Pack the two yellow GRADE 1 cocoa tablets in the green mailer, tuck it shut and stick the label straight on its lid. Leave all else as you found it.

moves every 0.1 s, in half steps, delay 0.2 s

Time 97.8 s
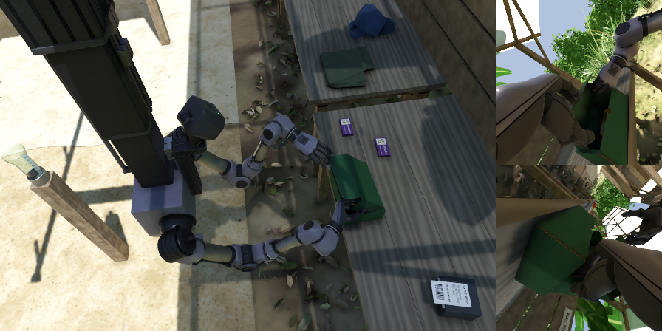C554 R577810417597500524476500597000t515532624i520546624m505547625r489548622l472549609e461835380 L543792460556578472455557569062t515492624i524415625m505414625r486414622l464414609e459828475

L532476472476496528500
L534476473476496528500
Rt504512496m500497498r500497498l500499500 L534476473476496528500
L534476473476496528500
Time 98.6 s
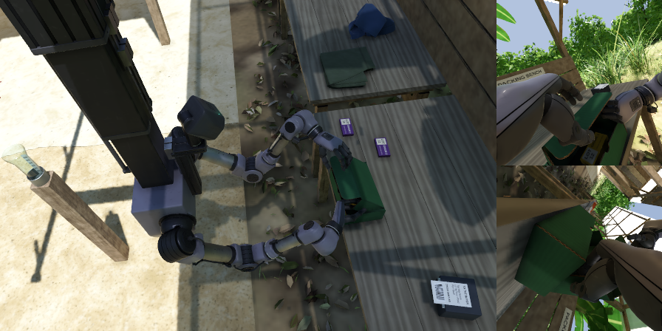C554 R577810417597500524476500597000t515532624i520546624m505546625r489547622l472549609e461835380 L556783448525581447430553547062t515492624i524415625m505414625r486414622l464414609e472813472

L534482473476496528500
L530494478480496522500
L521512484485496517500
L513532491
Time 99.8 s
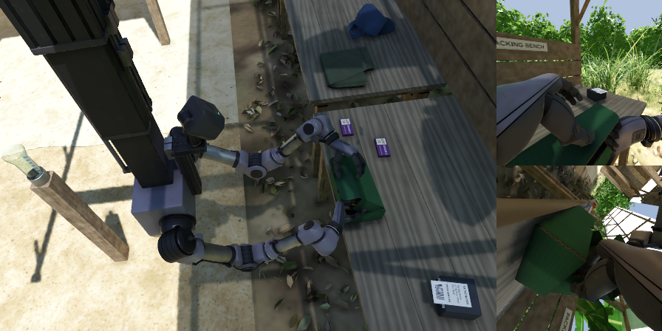C554 R577810417597500524476500597000t515532624i520546624m505547625r489548622l472549609e461835380 L566784439505570429414539532062t516491624i524415625m505414625r486414622l464414609e476806471

Rr500501500
Rt500499499m500501499l500502500
Ri500502501m500502500r500502500
Rt501497500i501508503m500504500r500504500l499504500 Lt498501500
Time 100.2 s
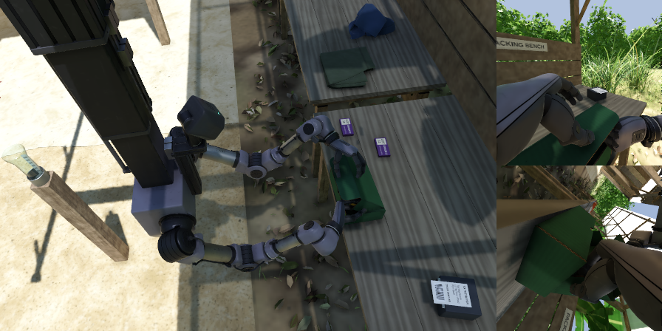C554 R577810417597500525475500597002t515530624i520546624m505547625r489549622l471550609e461835380 L566784439506570429414539532062t515492624i524415625m505414625r486414622l464414609e476806471

Rt501494500i501513501m500509500r499507500l499506500
Rt500492500i502516500m500512500r499510500l497513500
Rt500496501i501513500m500513501r499513500
Rt500499501i501508500r499508499l498508500
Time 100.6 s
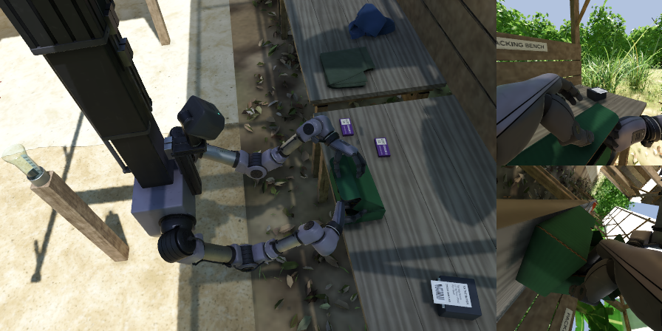C554 R577810417597500524476500597013t515526624i521554626m505554624r489554622l470555609e461835380 L566784439505570429414539532062t514492625i524415625m505414625r486414622l464414609e476806471

Rt500502500r500505499l499504500
R494500500t500503500m500501500
R467502491t500503500r500501500 Lt500500499
R441504485t500503500
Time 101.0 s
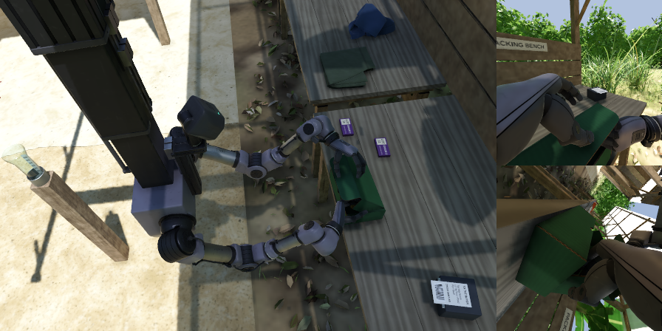C554 R577810417597500524476500597026t515524624i522564625m505565626r488564621l468566609e461835380 L566784439506570429414539532062t514492625i524415625m505414625r486414622l464414609e476806471

R435504481502498502500t500503500
R446502478503498508500
R472498474509496519500 Lt500501501
R494496471514492527500
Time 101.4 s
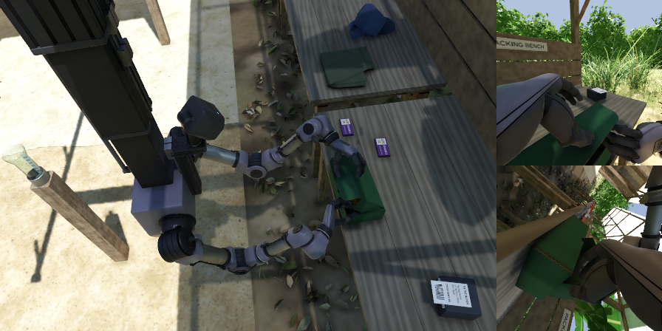C554 R566811414597501525475499597022t515528624i522565625m505565625r488565621l468566609e454840379 L565784439505570429414539532061t515491624i524415625m505414625r486414622l464414609e476806471

R504494470516490531500 Lt500502501
R506496470516490531500
R510496477516490531500
R518498481516490531500
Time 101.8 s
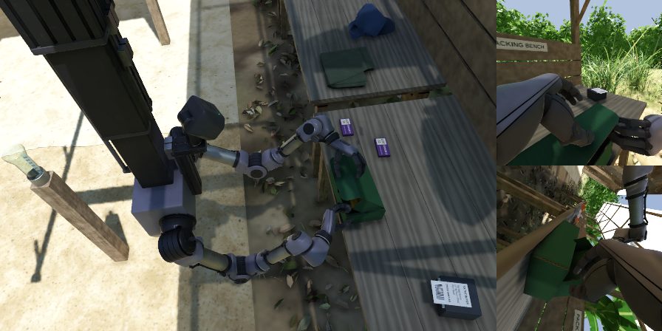C554 R564811408593517531471485595021t515528624i522565625m505565625r488565621l468566609e455840370 L566784439506570429414540532063t515492625i524415625m505414625r486414622l464414609e476806472

R525498486516492531500
R529498490515492533500
R533498495515490533500 Lt499500499
R534498497516490531500
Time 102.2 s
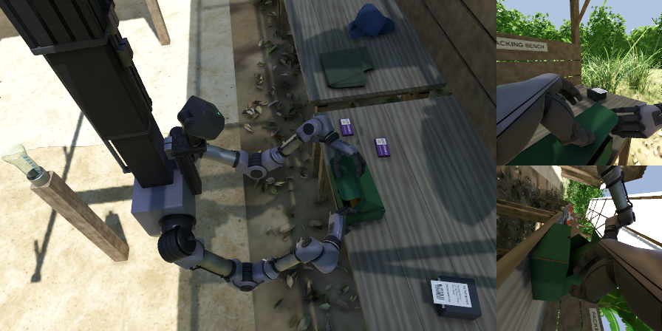C554 R568811405585534540471467590021t515528624i522565625m505565625r488565621l468566609e462835361 L566784439506570429414539532063t515492625i524415625m505414625r486414622l464414609e476806471

R536498497516492531500
R536498497516492531500
R537498495515492533500
R532500497514492529500
